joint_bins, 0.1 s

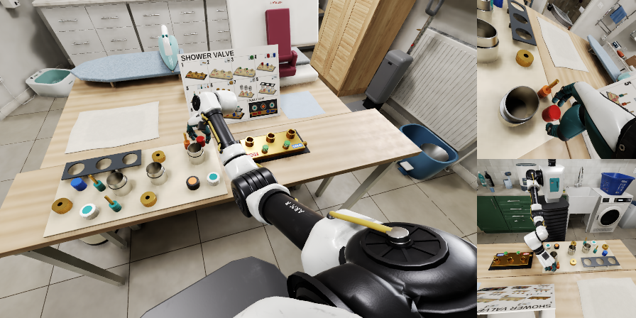R joints 46 3 63 24 -76 -36, 655 -197 43, 0 0 -100, 82 57 0, 44, tips 15 17 124, 24 76 126, 6 76 125, -10 40 66, -21 40 59. Torso joints 335. Base. Camera 82 -41 630, 54 -32 -78, -48 -88 2

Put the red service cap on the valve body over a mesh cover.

128 128 128 128 128 128 116 128 128 128 128 128 128 128 128 128 128 128 128 128 128 128 128 128 128 128
